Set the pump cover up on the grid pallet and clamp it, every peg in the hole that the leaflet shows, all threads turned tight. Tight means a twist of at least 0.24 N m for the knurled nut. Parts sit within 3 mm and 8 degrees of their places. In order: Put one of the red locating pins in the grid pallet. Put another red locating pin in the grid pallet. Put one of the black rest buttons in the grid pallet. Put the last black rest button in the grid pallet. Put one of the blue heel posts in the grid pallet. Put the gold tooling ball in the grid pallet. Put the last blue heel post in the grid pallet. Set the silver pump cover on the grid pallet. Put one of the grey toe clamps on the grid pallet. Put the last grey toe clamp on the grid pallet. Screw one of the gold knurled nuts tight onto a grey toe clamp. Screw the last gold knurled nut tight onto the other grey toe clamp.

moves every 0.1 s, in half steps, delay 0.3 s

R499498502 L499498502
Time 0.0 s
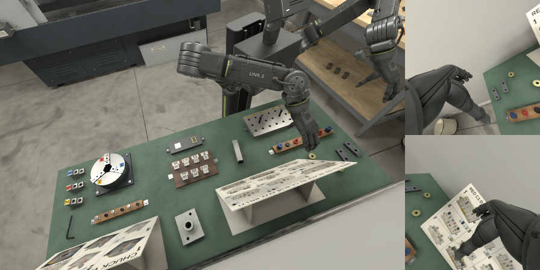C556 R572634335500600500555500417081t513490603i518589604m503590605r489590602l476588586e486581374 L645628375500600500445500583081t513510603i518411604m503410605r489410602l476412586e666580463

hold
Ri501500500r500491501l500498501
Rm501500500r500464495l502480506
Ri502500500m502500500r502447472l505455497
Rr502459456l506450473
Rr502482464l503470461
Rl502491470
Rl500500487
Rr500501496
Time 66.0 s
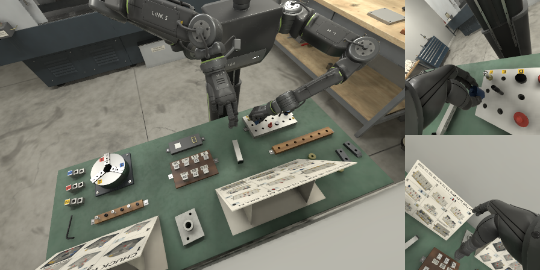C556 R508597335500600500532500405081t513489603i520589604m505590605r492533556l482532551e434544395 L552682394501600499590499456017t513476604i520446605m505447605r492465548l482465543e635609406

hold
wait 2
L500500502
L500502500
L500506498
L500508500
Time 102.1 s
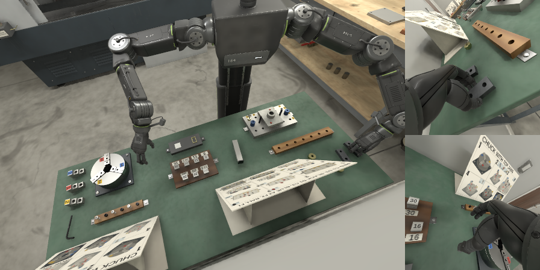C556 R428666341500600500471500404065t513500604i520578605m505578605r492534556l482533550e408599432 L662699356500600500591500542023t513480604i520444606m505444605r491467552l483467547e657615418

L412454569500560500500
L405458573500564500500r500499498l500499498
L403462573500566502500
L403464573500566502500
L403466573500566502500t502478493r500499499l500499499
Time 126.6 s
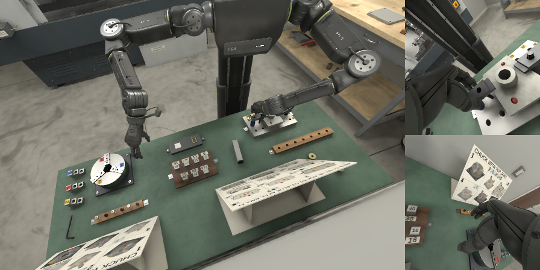C556 R427652341500600500471500404065t513500604i520578605m505578605r492534556l482533550e408585432 L557681399500600500531500405023t512481605i520446606m504446605r492464547l482465543e628610388

L502512501
L501512504e495500497
L501512504
L502512501
L502512501
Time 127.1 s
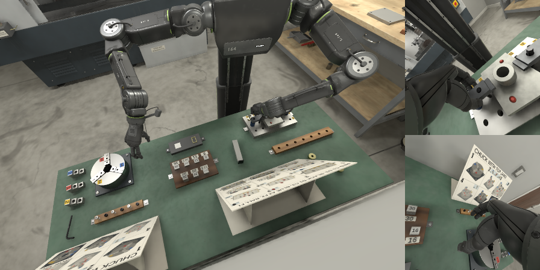C556 R427652341500600500471500404065t513500604i520578605m505578605r492534556l482533550e408585432 L557684399500600500531500405023t513482605i520446606m504446605r492464547l482465543e627611389

hold
hold
hold
Lt501483496i499508498m500509497
Lt500494499i500503499m500503499
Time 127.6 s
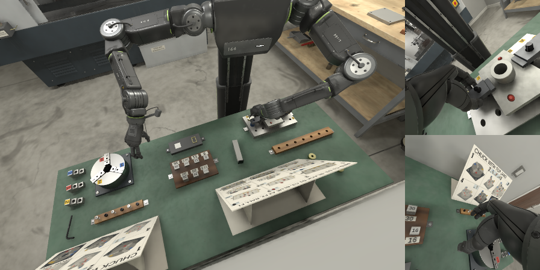C556 R427652341500600500471500404065t513500604i520578605m505578605r492534556l482533550e408585432 L557687399500600500531500405023t513482605i520446606m504446605r492464547l482465543e626612388

L500498502t500501500i500499500m500499500
L500496502t500501500i500499500m500499500
L502486501t500501500i500498500m500498500
L504474501500498500500t500502500i500498500m500498500
L518454487500488500500t500505500i500493500m500494500r500501501l500500501
L536438471500476500500t500507500i500489500m500489500l500501503
L561440448500464500500t500504500r500502505l500501502
L580454431500458502500t500501500r500501504l501501504
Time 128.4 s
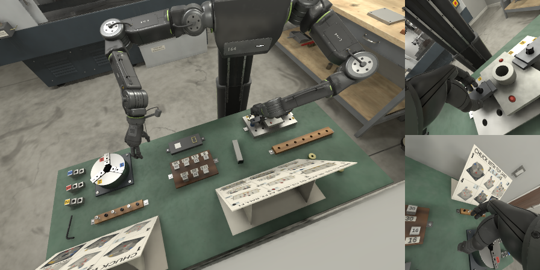C556 R427652341500600500471500404065t513500604i520578605m505578605r492534556l482533550e408585432 L557684399500600500532500405029t512485605i520443606m505443605r492464547l482465543e627611388

L591470418500456500500
L596482413500456500500m501500500r500500502l500501503e556468542
L597490410500456500500l500501502
L597496410500456500500r500500502l500500502
L598500412500456498500
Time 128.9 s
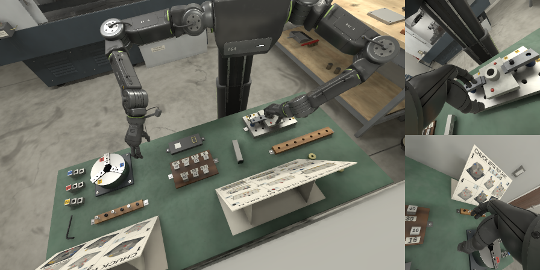C556 R428652341500600500471500404065t513500604i520578605m505578605r492534556l482533550e408585432 L573674384500600500559500420044t512489605i520433606m505433606r492466552l482467548e643602397

L598504414500456498500r500500502
L596510414498456499500t500499500
L594520415498456499500
L591536418498456499500e490516492
L584554424498456499500e479526482
